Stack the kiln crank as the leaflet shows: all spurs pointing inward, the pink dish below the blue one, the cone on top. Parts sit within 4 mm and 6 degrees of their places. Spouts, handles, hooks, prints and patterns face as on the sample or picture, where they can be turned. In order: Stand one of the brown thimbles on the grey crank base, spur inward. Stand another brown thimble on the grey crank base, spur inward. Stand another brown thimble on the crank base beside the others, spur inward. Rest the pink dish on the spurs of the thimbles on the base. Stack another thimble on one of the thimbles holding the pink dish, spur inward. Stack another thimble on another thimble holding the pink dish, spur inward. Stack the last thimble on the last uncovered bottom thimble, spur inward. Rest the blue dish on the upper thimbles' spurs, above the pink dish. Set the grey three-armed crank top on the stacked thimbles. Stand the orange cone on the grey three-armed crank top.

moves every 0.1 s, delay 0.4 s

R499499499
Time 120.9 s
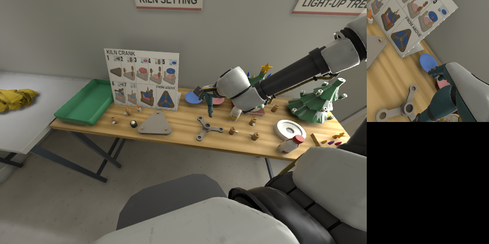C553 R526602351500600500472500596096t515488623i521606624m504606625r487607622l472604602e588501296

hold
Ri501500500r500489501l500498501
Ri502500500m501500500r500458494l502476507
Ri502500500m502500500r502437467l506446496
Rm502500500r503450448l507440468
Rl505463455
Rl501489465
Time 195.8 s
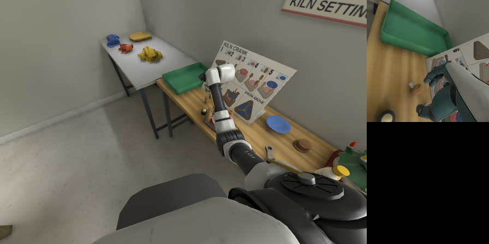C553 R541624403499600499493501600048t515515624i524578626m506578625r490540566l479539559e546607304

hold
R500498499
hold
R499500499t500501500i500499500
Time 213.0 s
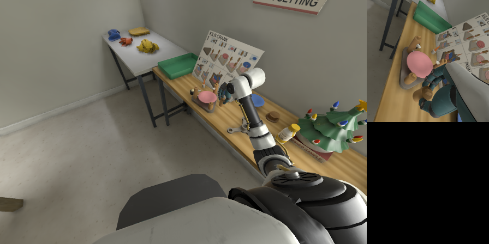C552 R556616378500600500473499596022t515528624i524566625m506565625r490543556l478542551e579609289

R494497505501503500500
R487495514501506500500
R477493525501510500500
R472494531501513500500
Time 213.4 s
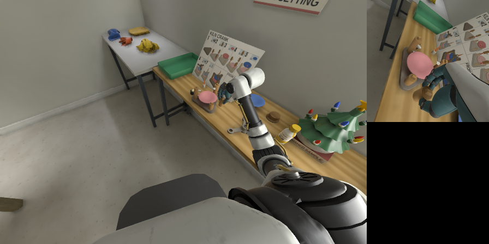C553 R555616377500600500473500596022t515528624i524566625m506565625r490543556l478542551e580609288

R477506524501511499500
R488519511500507499500
R497522502
R500517499501501500500
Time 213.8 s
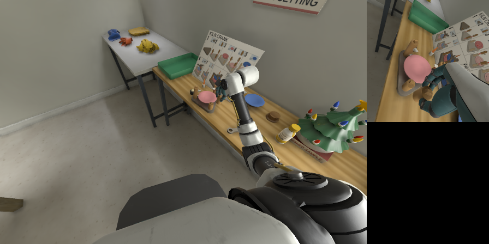C553 R551615383499600501481499598022t515528624i524566625m506565625r490543556l478542551e567611294

R500512498
R499510499
R498505499
hold
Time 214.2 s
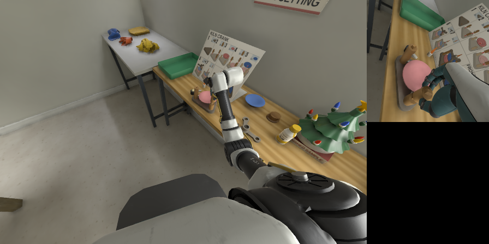C553 R546621390500600501492499600022t515528624i524566625m506565625r490543556l478542551e555613296

hold
hold
hold
hold
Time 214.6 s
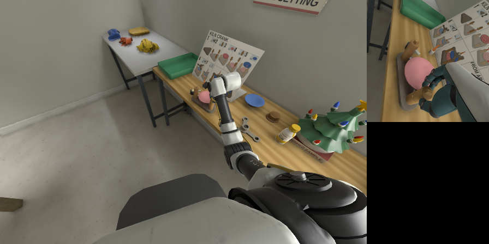C553 R545625390500600502492498600022t515528624i524566625m506565625r490543556l478542551e554614295

Rt500507498i499496499m500497499
Rt501500500i500499500m500499500
Rt500498500i500502500m500502500
Rt500496500i500505500m500504500
Rt500495500i500507500m500506500r500499502l500499501
Ri500507500m500505500r500500504l501497503
Ri500505500r500499504l501498505
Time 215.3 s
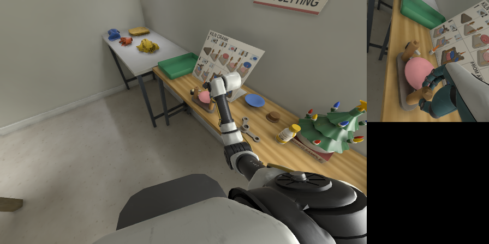C553 R545625390500600502492498600024t515526624i524566625m506566625r490543556l478542551e554615295

Ri500502500r500498506
R499493499t500494500i500505500m501506500r500498505l500500502
R499484499r500499504l500500503
R499473499t500508500i500489500m500489500r500500503l500500504
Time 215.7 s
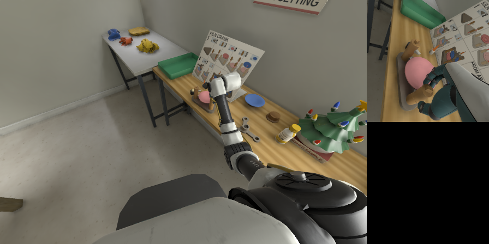C553 R545626390500600502492498600036t515522624i524573625m506572625r490543559l478540553e554615294

R499465499t500513500i500489500m500489500r500500502
R502465499499498499500i500488500m500488500
R507470499497493496500t500503500i500499500m500499500
R512482499495489493500t501508498i499496499m500496499r500500498l501500498
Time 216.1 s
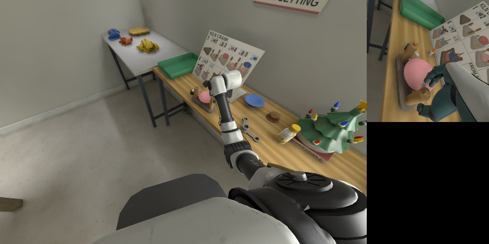C553 R545622390500600502492498600045t515517624i524578625m507577625r490541565l478539557e554614295

R515496499494486492500t500501500i500499500m500498500r500499500l501500500
R517506499494484491500t501508498i499495499m500495498r500500498l500500499
R518509499494484491500t500499500i500501500m500499500r500500501l500500501
R517509499494484491500t500507498i500497499m500497499r500500499l500500499
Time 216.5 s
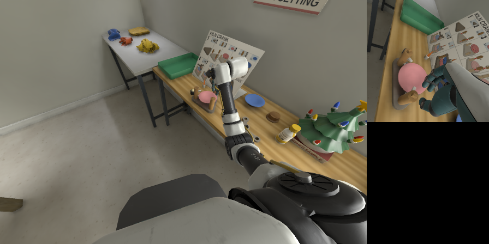C553 R548610390504600500486501599021t515529624i524566625m506565625r490540566l478539560e555609301

R516509499494484490500t499498501i500501501m500501501r500500501l500500501
R515508499494484489500t500504499i500498499m500498499r500500499l500500499
R516507499494484489500t499494502i500501501m500503501r500500501l500500501
R516507498494484490500
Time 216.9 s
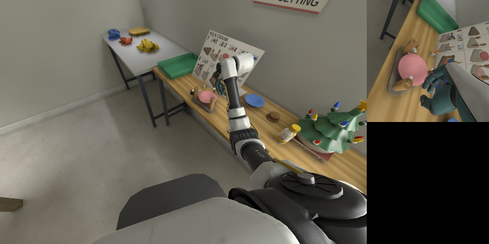C553 R555612390517598493466512593013t516534623i523563625m506561624r490540565l479539559e559604304

R516508498494484490500
R515507498495485489500
R515506498495485488500
R514506498495484488500
